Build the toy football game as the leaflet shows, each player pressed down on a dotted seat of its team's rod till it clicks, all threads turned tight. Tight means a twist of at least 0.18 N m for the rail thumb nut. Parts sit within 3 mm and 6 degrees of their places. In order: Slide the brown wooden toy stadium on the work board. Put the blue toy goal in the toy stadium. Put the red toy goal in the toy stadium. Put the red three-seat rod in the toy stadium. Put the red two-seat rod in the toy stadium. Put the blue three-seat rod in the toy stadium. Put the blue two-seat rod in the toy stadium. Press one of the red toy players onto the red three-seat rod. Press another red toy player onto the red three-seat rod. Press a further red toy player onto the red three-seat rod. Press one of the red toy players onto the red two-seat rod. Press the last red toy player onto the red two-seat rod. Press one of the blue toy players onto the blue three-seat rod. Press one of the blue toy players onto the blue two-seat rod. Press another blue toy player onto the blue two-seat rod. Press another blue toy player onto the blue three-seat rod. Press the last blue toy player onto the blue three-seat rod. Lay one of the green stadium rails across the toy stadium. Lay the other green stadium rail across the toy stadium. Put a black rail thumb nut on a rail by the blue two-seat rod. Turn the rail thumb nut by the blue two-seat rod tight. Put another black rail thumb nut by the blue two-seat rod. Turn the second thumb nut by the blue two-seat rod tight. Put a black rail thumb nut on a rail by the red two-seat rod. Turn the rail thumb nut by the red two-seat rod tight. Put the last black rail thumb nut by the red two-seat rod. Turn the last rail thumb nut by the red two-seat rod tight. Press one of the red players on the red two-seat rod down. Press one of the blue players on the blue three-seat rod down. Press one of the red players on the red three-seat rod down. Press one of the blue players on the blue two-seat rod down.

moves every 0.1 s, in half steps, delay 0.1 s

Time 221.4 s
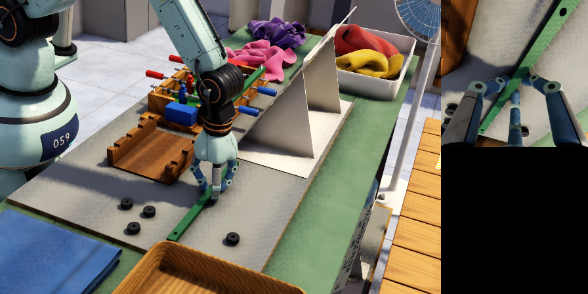C531 R504674493499600501591501459024t500483648i517512648m483512648e453549527

Rt500515492i494489496m506489496
Rt500515492i495488496m505488496
hold
hold
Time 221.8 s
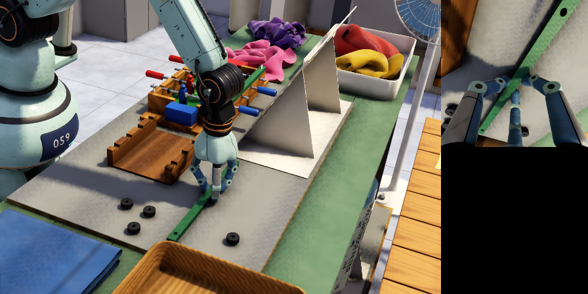C531 R504674493499600500591501459023t500483647i517512648m483512648e453549527

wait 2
R500492500
R500484500
R500482500
R500484500
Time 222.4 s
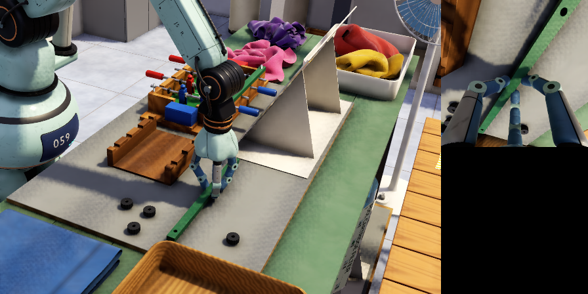C531 R504672493499600501591501459023t500483647i517511648m483511648e452549527

R500490500
hold
hold
R500470504
